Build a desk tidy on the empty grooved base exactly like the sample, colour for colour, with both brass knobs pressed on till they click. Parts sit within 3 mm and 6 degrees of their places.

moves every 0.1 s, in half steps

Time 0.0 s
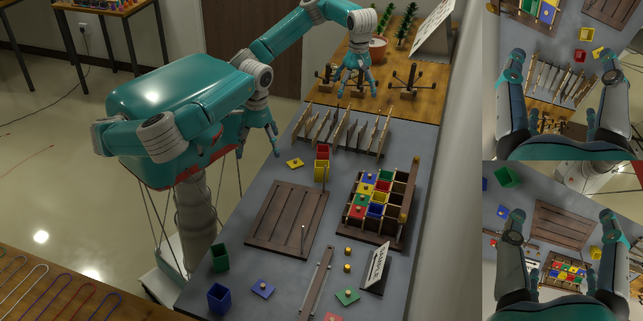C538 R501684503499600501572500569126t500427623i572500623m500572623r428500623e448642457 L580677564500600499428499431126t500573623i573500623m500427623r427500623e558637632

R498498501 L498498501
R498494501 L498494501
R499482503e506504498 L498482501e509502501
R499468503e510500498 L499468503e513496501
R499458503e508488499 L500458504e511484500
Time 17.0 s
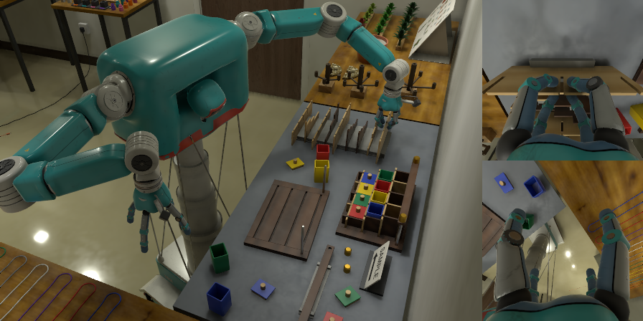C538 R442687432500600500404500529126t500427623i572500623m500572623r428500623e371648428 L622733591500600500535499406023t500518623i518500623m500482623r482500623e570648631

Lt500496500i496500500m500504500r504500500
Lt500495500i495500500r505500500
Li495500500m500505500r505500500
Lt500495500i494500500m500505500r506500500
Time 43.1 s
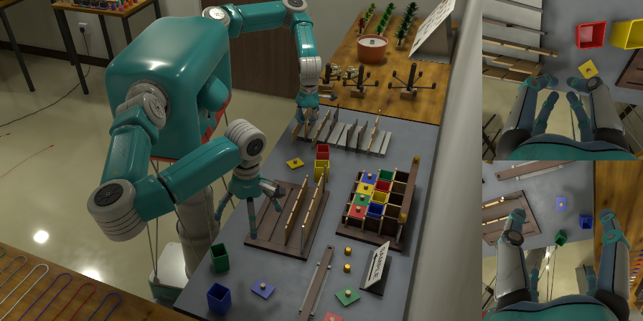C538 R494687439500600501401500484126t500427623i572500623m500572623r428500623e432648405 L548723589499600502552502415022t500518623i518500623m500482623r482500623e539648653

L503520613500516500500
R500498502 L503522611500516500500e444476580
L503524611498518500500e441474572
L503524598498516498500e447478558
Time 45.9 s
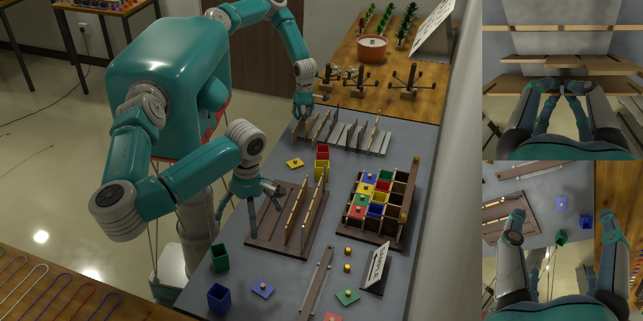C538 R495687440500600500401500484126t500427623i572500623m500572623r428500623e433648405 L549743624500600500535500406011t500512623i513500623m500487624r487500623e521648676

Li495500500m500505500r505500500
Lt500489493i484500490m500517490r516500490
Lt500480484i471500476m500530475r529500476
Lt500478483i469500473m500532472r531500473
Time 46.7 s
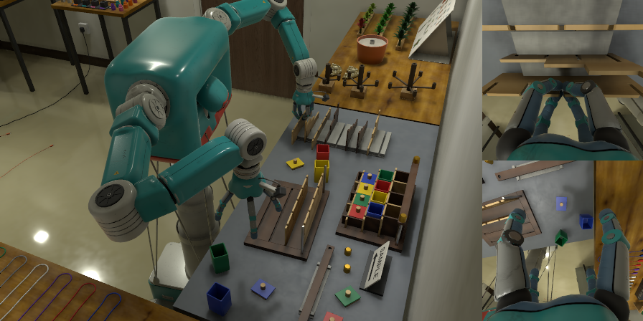C538 R495687440500600500401500484126t500427623i572500623m500572623r428500623e433648405 L549744624500600500535500406004t500508621i509500622m500491622r491500622e521648676

L500496500i464500464
L500490500
L500484500
L500474500
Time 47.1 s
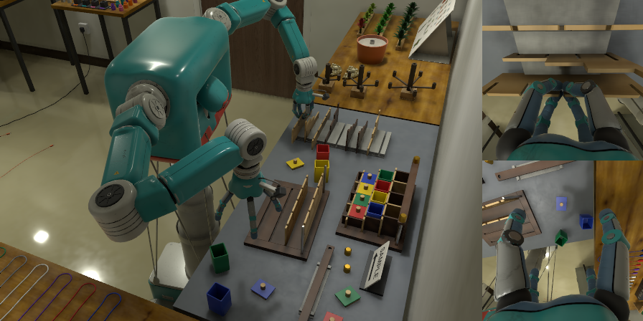C538 R495687440500600500401500484126t500427623i572500623m500572623r428500623e433648405 L549742624500600500535500406004t500508621i509500622m500491622r491500622e521647676

L500462500
L500448500
L498438500
L498428500
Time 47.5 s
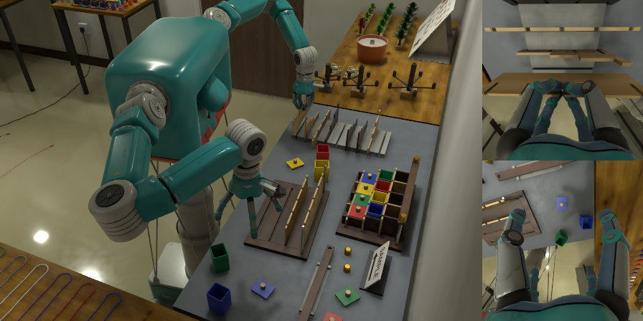C538 R495687440500600500401500484126t500427623i572500623m500572623r428500623e433648405 L549730624500600500535500406003t500508621i509500622m500491622r491500622e519642679

L500422500
L500424500
L498430500
L498448500
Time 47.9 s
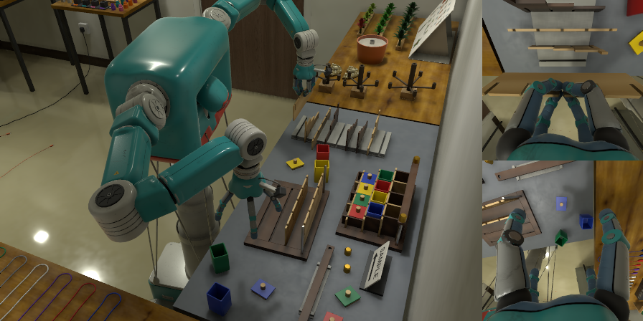C538 R495687440500600500401500484126t500427623i572500623m500572623r428500623e433648405 L549715624500600500535500406003t500508621i509500622m500491622r491500622e515634681

L500466500e496480501
L500484502
hold
R498498500
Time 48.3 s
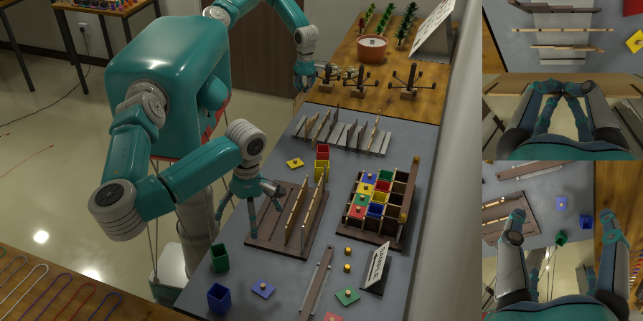C538 R495687440500600500401500484126t500427623i572500623m500572623r428500623e433648405 L549712624500600500535500406003t500508621i509500622m500491622r491500622e514631681

hold
B500500499
B500500491
B500500475
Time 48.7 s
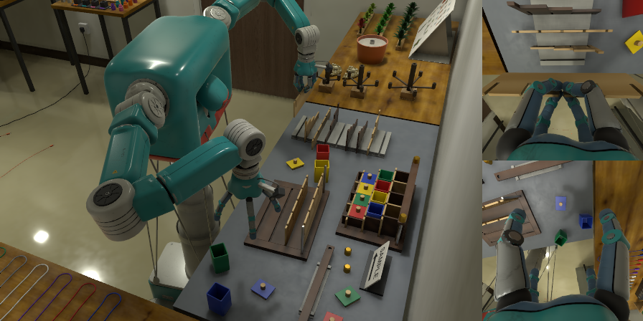C538 R493687439500600500401500486126t500427623i572500623m500572623r428500623e432648405 L551712623500600500533500406003t500508621i509500622m500491622r491500622e515631681

L498496498t500476481m500537462 B500500456
R496498499 L499496496 B500499444
B500497436
B500496436
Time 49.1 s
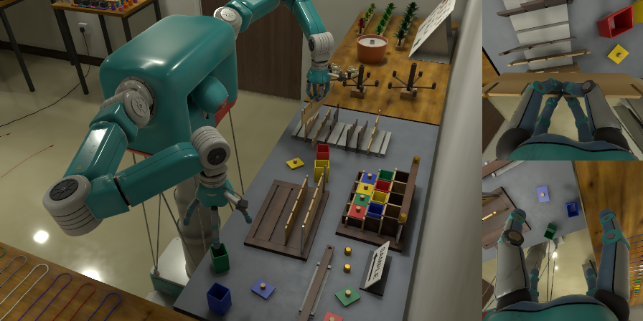C538 R476687434500600500400500500126t500427623i572500623m500572623r428500623e410648409 L559712608500600500520500402003t500508621i509500622m500491622r491500622e534631669

B500494442
B501492454
B501491470
B500490487
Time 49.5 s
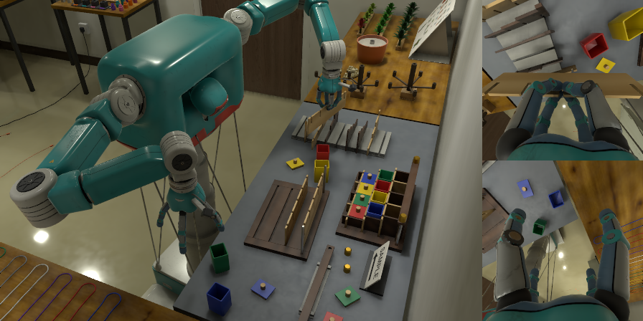C538 R461687431500600501401500514126t500427623i572500623m500572623r428500623e391648416 L567712591500600500506500400003t500508621i509500622m500491622r491500622e550631656

R502496504 L498498505
hold
hold
hold
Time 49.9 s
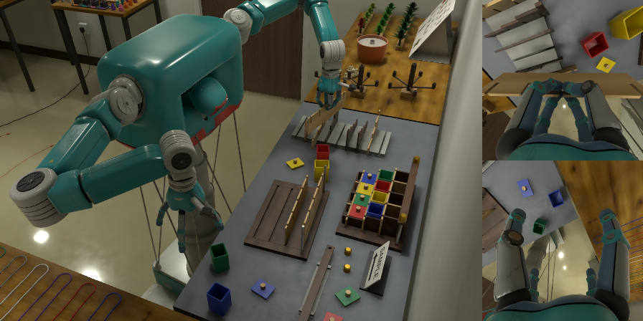C538 R460687431500600500401500514126t500427623i572500623m500572623r428500623e391648416 L567712592500600500506500400003t500508621i509500622m500491622r491500622e550631657

hold
R498498501
hold
hold
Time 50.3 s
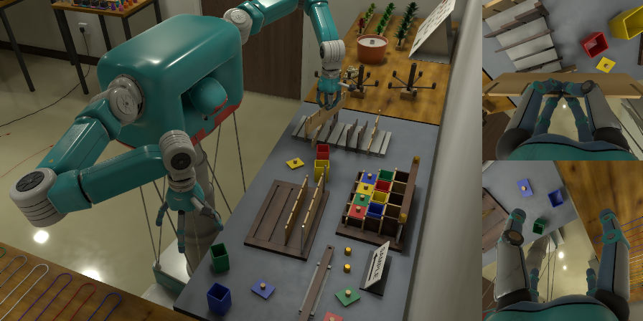C538 R460687431500600500401500514126t500427623i572500623m500572623r428500623e391648416 L567712592500600500506500400003t500508621i509500622m500491622r491500622e550631656

L499498498m500537461 B500500500
L492500488500498500500
L481502473
L472506449502494499500
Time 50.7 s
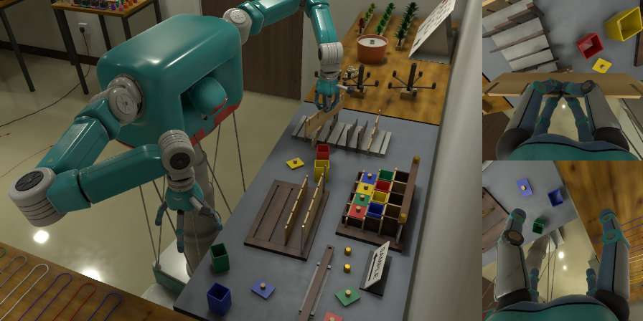C538 R460687432500600500401500514126t500427623i572500623m500572623r428500623e390648416 L565713589500600500506500400003t500508621i509500622m500491622r491500622e551632655

L461510425502492499500
L449512409502490499500
L444514403502488499500
L442514399501488497500e541544389
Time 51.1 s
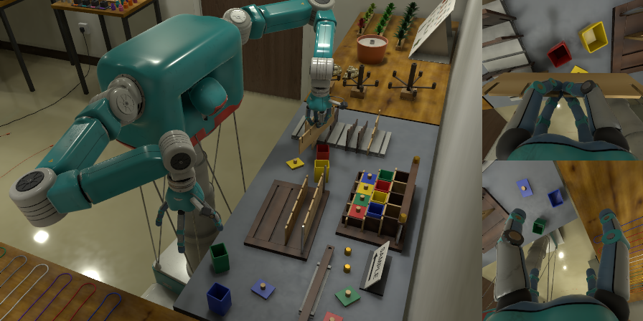C538 R460687431500600500401500514126t500427623i572500623m500572623r428500623e391648416 L553717568500600502515502401003t500508621i509500622m500491622r491500622e561641638

R500498500 L443516396501488497500e533538381
L442514399502488499500
L441514397502488499500
L441516397502488499500
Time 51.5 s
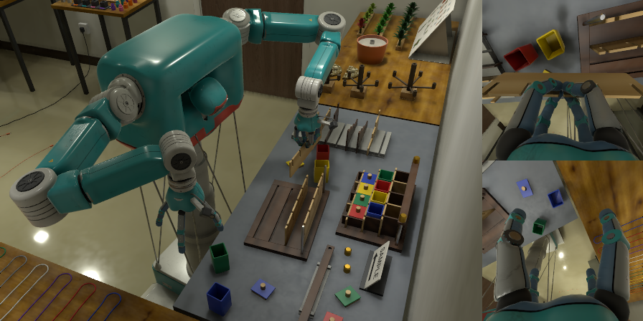C538 R460687431500600500401500514126t500427623i572500623m500572623r428500623e391648416 L543720548501600504523504403003t500508621i509500622m500491622r491500622e566650612

L444518398502490499500t500477482m500537460
L443522401502490499500
L444528403502488499500
L444532403502488499500
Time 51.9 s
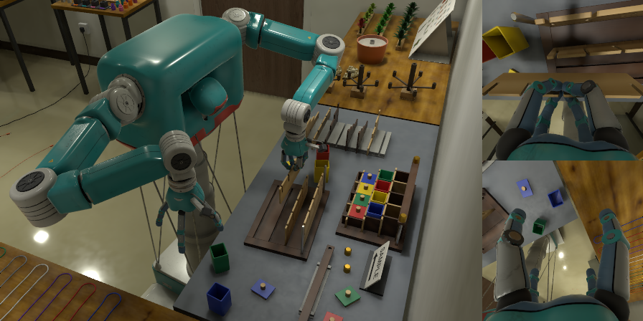C538 R460687431500600500401500514126t500427623i572500623m500572623r428500623e391648416 L529726523501600507532506405004t500508621i509500622m500491622r491500622e562658586

L447536405500490500500
L452538414500492500500
L459534431499492498500
L472524454499494498500
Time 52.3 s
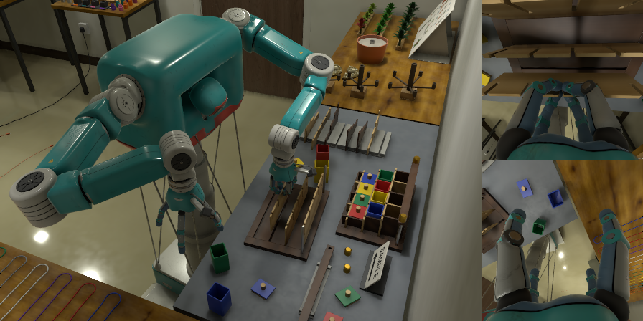C538 R460687431500600500401500514126t500427623i572500623m500572623r428500623e391648416 L520735506501600507538507408004t500508621i509500622m500491622r491500622e550665567

L484514474
L492504488
L497498497500500500500
hold
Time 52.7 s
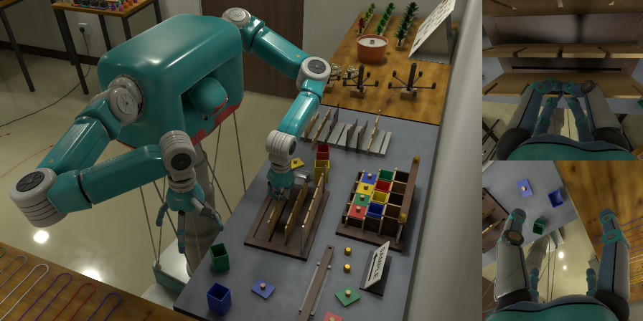C538 R460687431500600500401500514126t500427623i572500623m500572623r428500623e391648416 L518736503501600508539507408004t500508621i509500622m500491622r491500622e547666564

hold
L500498500
L500502500
L498508501501500502500
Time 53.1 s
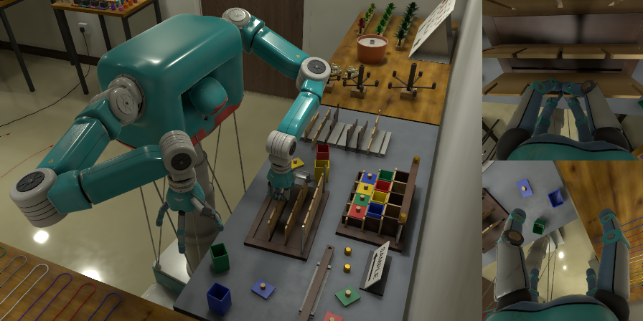C538 R460687431500600500401500514126t500427623i572500623m500572623r428500623e391648416 L519736503501600508539507408004t500508621i509500622m500491622r491500622e547667564

L498510501
L500508500
L500508500503500501500
L498508501t500477483i464499464m500537459r535499465
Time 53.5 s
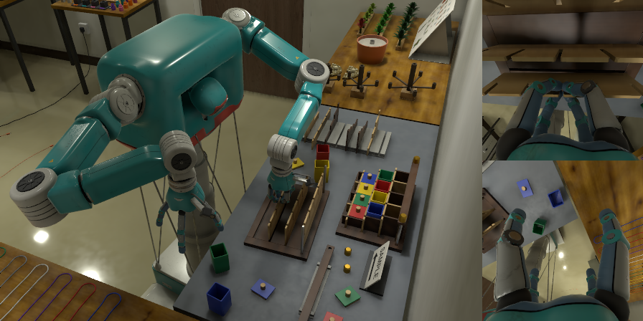C538 R460687431500600500401500514126t500427623i572500623m500572623r428500623e391648416 L519739503499600509539509408004t500508621i509500622m500491622r491500622e546668563

L498508501
L500506500
L501504502
L501502502
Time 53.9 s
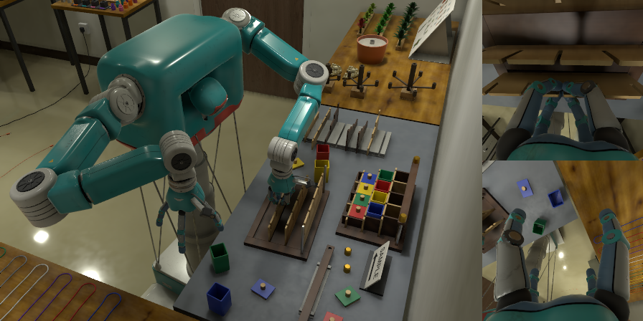C538 R460687431500600500401500514126t500427623i572500623m500572623r428500623e391648416 L519741503499600509539509408004t500508621i509500622m500491622r491500621e546669563

L502500499
L504500498
L504500498
L502500499
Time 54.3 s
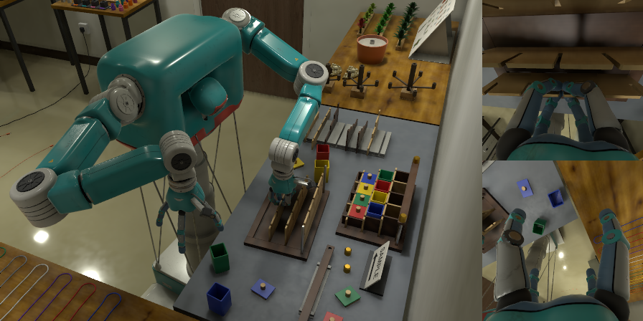C538 R460687431500600500401500514126t500427623i572500623m500572623r428500623e391648416 L519742503499600509538509408004t500508621i509500622m500491622r491500622e545669563

L497500499
L496502500497500499500
L498504501496500500500
L500506504495500503500
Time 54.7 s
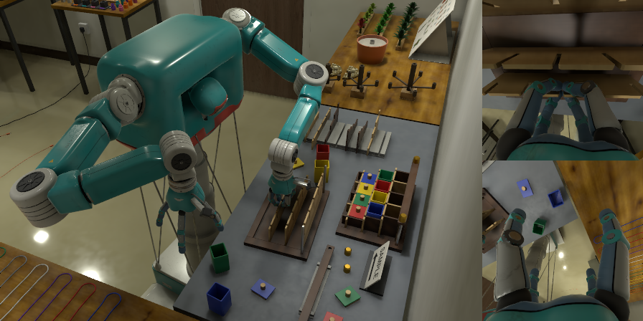C538 R460687431500600500401500514126t500427623i572500623m500572623r428500623e391648416 L519743503499600507538507408004t500508621i509500622m500491622r491500621e546670563

L500506504495500503500
L500504504
L499504503498500501500
Lt500488492i478499485m500524482r521499485
